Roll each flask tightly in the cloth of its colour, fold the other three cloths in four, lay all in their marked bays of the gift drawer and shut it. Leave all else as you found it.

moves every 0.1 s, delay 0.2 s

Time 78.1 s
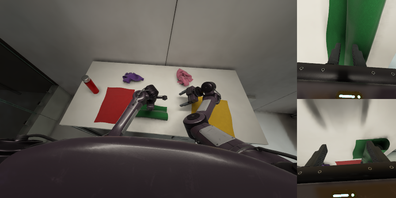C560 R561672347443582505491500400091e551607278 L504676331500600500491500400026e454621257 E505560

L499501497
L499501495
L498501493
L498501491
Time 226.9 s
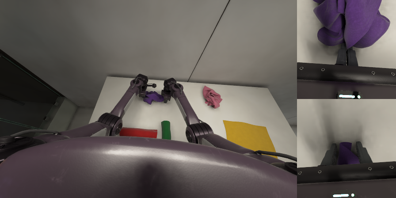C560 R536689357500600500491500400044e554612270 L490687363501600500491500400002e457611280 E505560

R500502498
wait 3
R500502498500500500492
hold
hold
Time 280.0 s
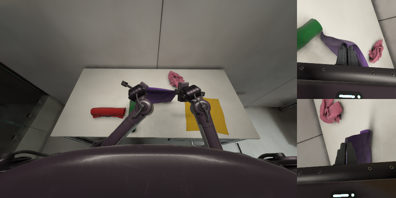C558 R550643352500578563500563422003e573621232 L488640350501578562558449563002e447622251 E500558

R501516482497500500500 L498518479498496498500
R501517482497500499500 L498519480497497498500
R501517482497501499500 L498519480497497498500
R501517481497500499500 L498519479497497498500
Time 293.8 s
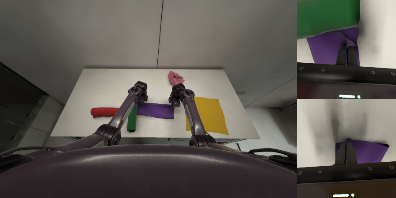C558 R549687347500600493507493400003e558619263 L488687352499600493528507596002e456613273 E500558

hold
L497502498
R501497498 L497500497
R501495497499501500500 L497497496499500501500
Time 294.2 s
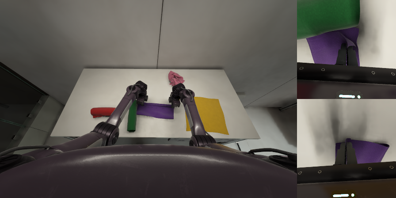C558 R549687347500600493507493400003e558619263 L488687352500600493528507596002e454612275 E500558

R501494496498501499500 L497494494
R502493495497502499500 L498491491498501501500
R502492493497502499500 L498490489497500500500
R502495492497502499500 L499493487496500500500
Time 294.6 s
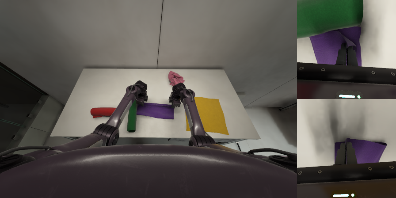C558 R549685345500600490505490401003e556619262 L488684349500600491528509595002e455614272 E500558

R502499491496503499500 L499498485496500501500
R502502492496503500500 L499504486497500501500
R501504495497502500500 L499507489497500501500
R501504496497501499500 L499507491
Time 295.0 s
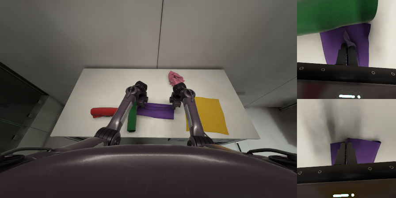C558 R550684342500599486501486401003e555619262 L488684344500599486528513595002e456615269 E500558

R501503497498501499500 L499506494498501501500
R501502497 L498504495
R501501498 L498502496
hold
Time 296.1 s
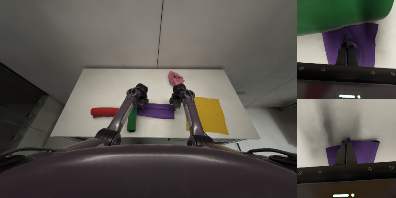C558 R550686341500599483500483401003e555619262 L489686341500599483529516594002e456615268 E500558

R497489487502501499500 L495491488502501500500
R496487485502501499500 L494488487502501501500
R495487484503500500500 L494487486503501501500
R495487483503500500500 L494488485503501501500
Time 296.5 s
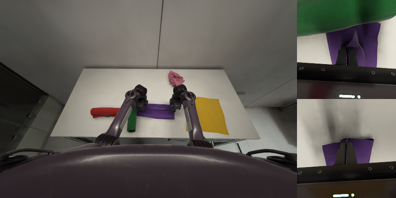C558 R549682336500599486498486401003e553621255 L488683337500599486529513595002e455619260 E500558

R496487482503501500500 L494489485503500501500
R496488482503501500500 L495489484503500500500
R495489482503501499500 L495490483503501500500e500503485
R495490482503501499500 L495491483503501501500e499502485
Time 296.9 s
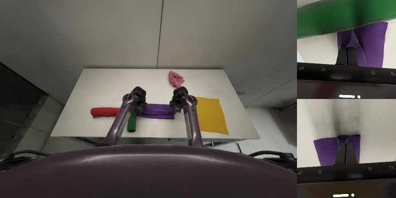C558 R547677330500600491497491400003e550623245 L486678331500600491529509595002e454621251 E500558

R495491481503501500500 L495491484502500501500e497502483
R495491481502501500500 L495492483502500500500e496502482
R496490481503501500500 L495491483503501500500e496502482
R497490483503501500500 L496491484503501500500
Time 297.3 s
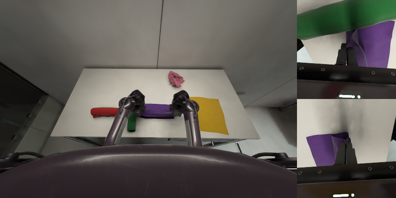C558 R545673322500600496495496400003e548623235 L484675324500600495530505595002e452623243 E500558

R498491488 L498492489
R499494495 L499495497
R501501506499500500500 L499501507499500501500
R501507515498500500500 L500507515
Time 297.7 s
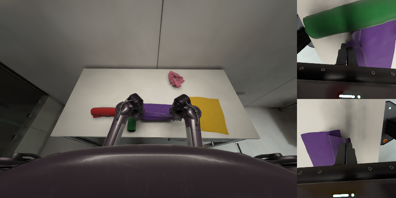C558 R544669316500600499494499400003e547623230 L483671319500600498531502595002e452623238 E500558

R501510518 L500509518498500500500
R502510518499501500500 L500510517
R502509516499501500500 L500509516499500500500
R501509515499500500500 L499509515499500500500
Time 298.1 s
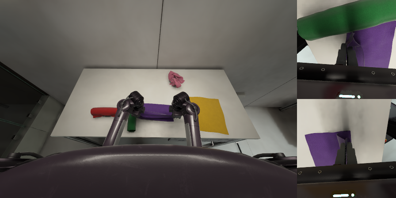C558 R544673322500600496494496400003e549623238 L483674325500600495531505595002e453622245 E500558

R501510515499500500500 L500510515499500500500
R501511516498500500500 L500511516499500500500
R501512516 L499511516499500500500
R501512516499500500500 L499511515499499500500
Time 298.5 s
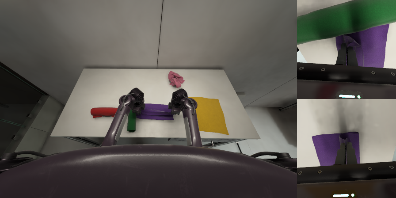C558 R545677330499600493494493400003e551623247 L483679332500600493532506595002e453621254 E500558

R501512515499500500500 L499511513499499501500
R501511514499500499500 L499511512499500501500
R501510511499500499500 L499509511499500500500
R500508508499500500500 L499507508499500500500
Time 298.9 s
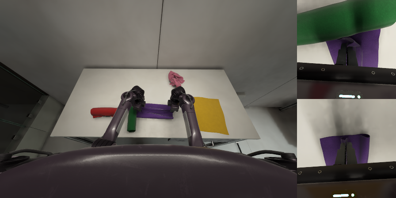C558 R545683337499600491494491401003e554621255 L484684339499600491531509595002e452618262 E500558

R501505505 L499505505
R501502503 L499504502
R500501501 L499503500
hold
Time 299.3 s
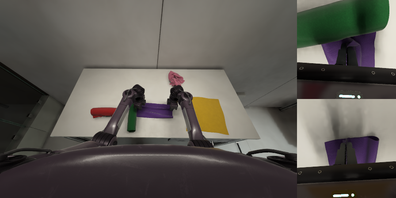C558 R545687341500599489494489401003e555620259 L484687342500599489531510594002e452617266 E500558

hold
hold
R500497498 L498501497
R500495496 L498499495
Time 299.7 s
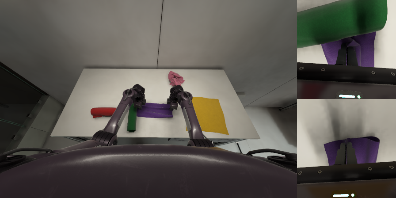C558 R545687341500599490494490401003e555620260 L484687343500599489531510594002e452617267 E500558

R500492492502500500500 L499495493502500500500
R500488489503500500500 L499491490503501500500
R500485485503500499500 L498487485503501501500
R499483482504500499500 L498483483504501501500
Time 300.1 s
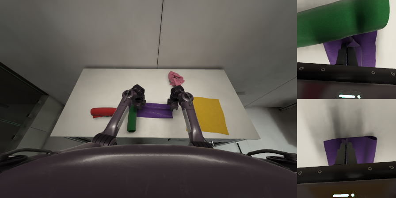C558 R545683338499600492494492400003e554621254 L484684340500600492532508594002e452618262 E500558

R499483481504500500500 L499483482504501501500
R500484480504500500500 L499484482504501500500
R501484480504500499500 L499484482505501500500
R500485480504500499500 L499484481505501501500
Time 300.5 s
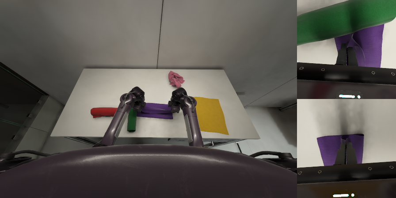C558 R545676331500600499494499400003e552623244 L484677333500600498533502594002e451622252 E500558

R500486479504500500500 L499486480504501501500
R501488478505501500500 L499488480504501500500
R501492477505501500500 L499493479505501500500
R500498476505500499500 L499498477506501501500
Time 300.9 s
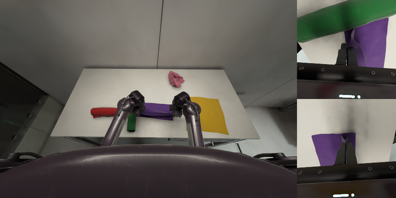C558 R545670322500600506494506400003e551623231 L484671325499600505535495594002e448623241 E500558

R500504476505500499500 L499504478506501501500
R501509477505500500500 L499509479505501500500
R501513479505500500500 L500513479505501500500
R501514479505500500500 L500515480505501500500
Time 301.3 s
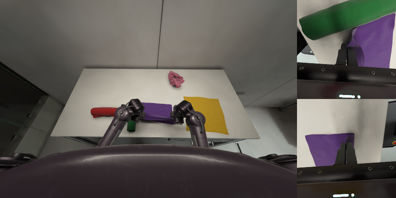C558 R545671312501599513494514401003e559621218 L484672316499599514537487592002e436623234 E500558

R501515479506500500500 L500515481505502500500
R500516480506499500500 L500515481505502500500e460489513
R500516480505499500500 L500516482506501500500e460486521
R501517481505500500500 L500518484506501500500e463484524
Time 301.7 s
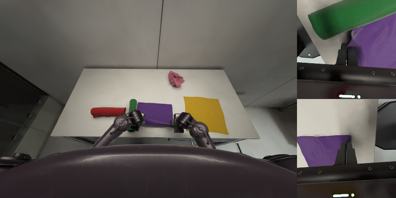C558 R545678304501598522494522403003e582614212 L484679307499598522539480590002e419619236 E500558

R502517481506500500500 L501517483505501500500e470484526
R503515481505500500500 L500514483505501500500
R505510483503500500500 L501510483
R506505487 L502506485
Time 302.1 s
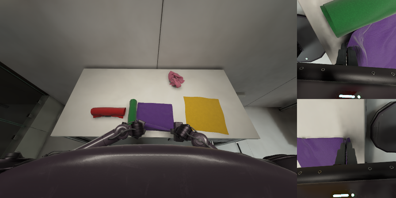C558 R546685295501596529494529405003e602604215 L485686300499596529541473587002e405612247 E500558

R504502490 L502503488501500500500e498499501
R503501494 L500502493e499500498
L499502496e500501498
Le501501500
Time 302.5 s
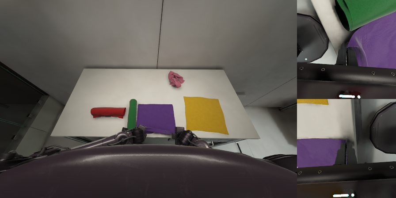C558 R548687292501595530495530405003e605600214 L486687295500595531541471587002e404611249 E500558

hold
R500500499
hold
L500500499500500500500
hold
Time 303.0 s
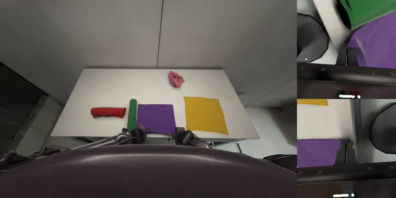C558 R548687291501595530495530405003e605600214 L486687295500595531541471587002e404611249 E500558

hold
hold
L500500499
hold
L499500500
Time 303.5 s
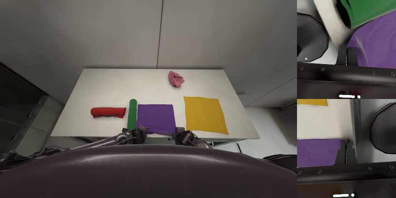C558 R548687291501595530495530405003e605600214 L487687295501595531541471587002e404611249 E500558

hold
hold
hold
R500500499501500499538 L498502499500500500538
R500500498 L497503499
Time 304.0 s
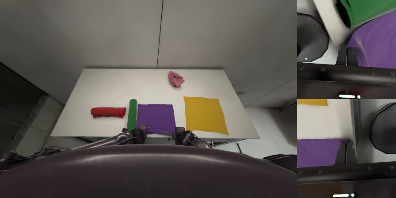C558 R548687291501595530495530405003e605600214 L487687295500595531541472587002e404611249 E500558

R500500497500500500500 L497503498500500501500
R500500496 L498502496
R499500495 L500498495
R500500493 L500498493
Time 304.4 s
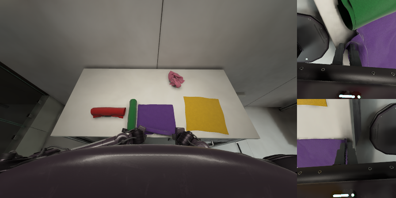C558 R548687291502595530495530405019e606600215 L486688294500595531541472587027e404611249 E500558

R500499493 L501499492
R499499492 L501499492
R499500492 L501499492
R500500492 L501499492
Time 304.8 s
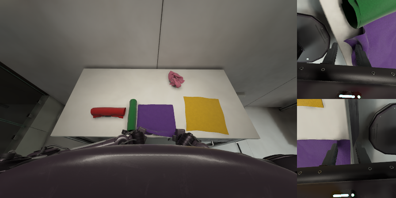C558 R548687288502595531495531405041e608598215 L486687292500595531541472587040e403610250 E500558

R500499492 L501499491
R499499492 L500499491
R499499494 L500499493
R499499494 L500500493
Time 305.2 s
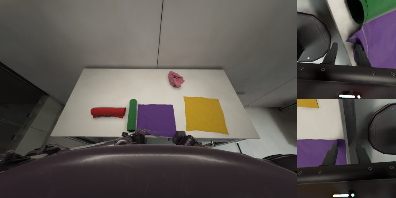C558 R548687285502595530495530405041e609596214 L487687288500595531541472587040e402609252 E500558

R500499495 L500500494
R500499496 L500499495
R499499497 L500499496
R499499497 L500500497
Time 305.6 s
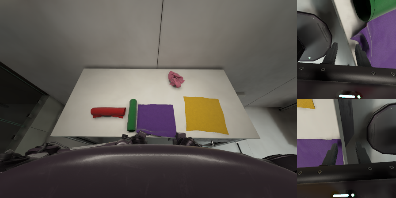C558 R548687283502595530495530405041e610595214 L487687286500595531541472587040e402609253 E500558

hold
hold
hold
hold
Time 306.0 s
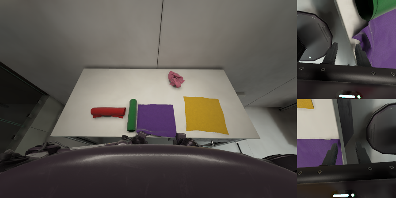C558 R548686282502595530495530405041e610595214 L487687285500595531541472587040e402609253 E500558

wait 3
R499497499 L500497500
R499493500 L499493500
R499487500 L499487499
R499481501 L500481499
R497478504498500500500 L500477501499498499500
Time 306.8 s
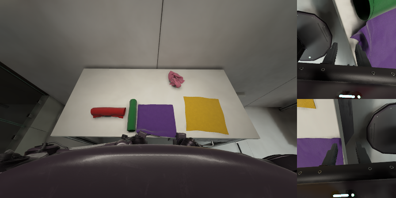C558 R548683283502595530495530405041e611594214 L487684285500595531541472587040e401609253 E500558

R495478508497500501500 L499477504497496499500
R496484514495499501500 L498483510495494499500
R497490518494499500500 L498490515494492498500
R499494520493499499500 L496495518493491499500
